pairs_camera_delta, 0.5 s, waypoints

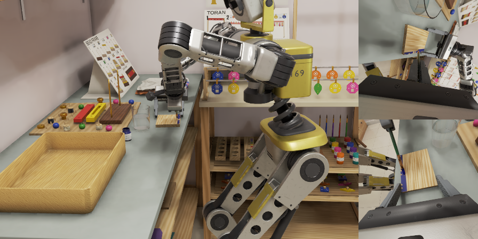R -40 -22 1938, 0 87 -50, -100 2 4, 89. L -11 -50 1791, 4 36 93, -1 -93 37, 5. Base. Camera 591, -4 -95 -31

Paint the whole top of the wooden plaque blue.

R: position x=+0 y=+0 z=+0 rotation rx=+0.1 ry=-0.1 rz=+0.0 grip=-10 | L: position x=-1 y=+8 z=-23 rotation rx=-0.8 ry=+0.1 rz=+0.1 grip=-5 | base forward=+0 left=+0 turn_left=+0.0
